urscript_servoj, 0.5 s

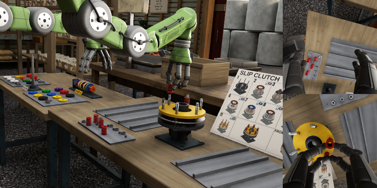R joints 10 28 30 53 118 153 55, 601 -282 1021, -6 4 -100, 62 79 -1, 13, tips 18 -14 146, 18 15 146, -18 6 143, -18 -7 143. L joints -6 22 55 29 131 133 -50, 619 142 1034, 0 0 -100, 99 -13 0, 126, tips 19 74 147, 18 -74 147, -18 -74 146, -18 74 147. Torso joints 818. Base. Camera -482 -799 1250, 83 52 -22, 54 -84 6
servoj([0.1739, 0.4952, 0.5156, 0.9295, 2.0542, 2.6642, 0.9535]) # right
rq_move(229) # right
set_thumb([0.018, -0.014, 0.146]) # right
set_index([0.018, 0.015, 0.146]) # right
set_middle([-0.018, 0.006, 0.143]) # right
set_ring([-0.018, -0.007, 0.143]) # right
servoj([-0.1044, 0.3760, 0.9539, 0.5063, 2.2864, 2.3173, -0.8810]) # left
rq_move(0) # left
set_thumb([0.019, 0.074, 0.147]) # left
set_index([0.018, -0.074, 0.147]) # left
set_middle([-0.018, -0.074, 0.146]) # left
set_ring([-0.018, 0.074, 0.147]) # left
set_torso([0.818])
set_base([0.000, 0.000, 0.0000])

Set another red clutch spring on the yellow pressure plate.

servoj([0.1746, 0.5163, 0.4708, 0.9242, 2.0833, 2.6379, 0.9770]) # right
rq_move(255) # right
set_thumb([0.018, -0.006, 0.143]) # right
set_index([0.018, 0.002, 0.141]) # right
set_middle([-0.018, 0.002, 0.141]) # right
set_ring([-0.018, -0.004, 0.142]) # right
set_thumb([0.018, 0.073, 0.148]) # left
set_index([0.018, -0.073, 0.147]) # left
set_middle([-0.018, -0.075, 0.146]) # left
set_ring([-0.018, 0.075, 0.146]) # left
set_base([0.000, 0.000, -0.0001])
